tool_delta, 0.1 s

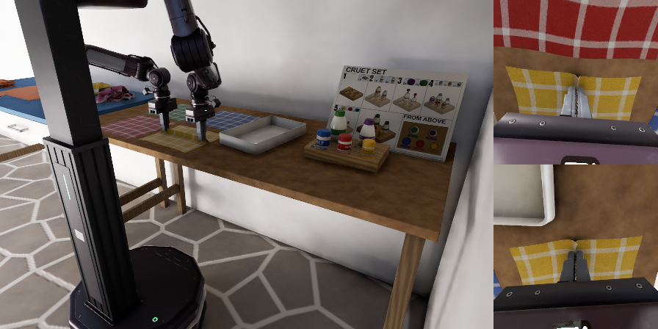R -174 409 1176, 0 100 0, -58 0 -82, 2. L -342 409 1295, 0 100 0, 58 0 81, 2. Base. Camera 1232, 0 41 91, 100 1 0

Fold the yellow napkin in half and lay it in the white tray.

R499500477500500500501 L499500476500500500501 B500500500
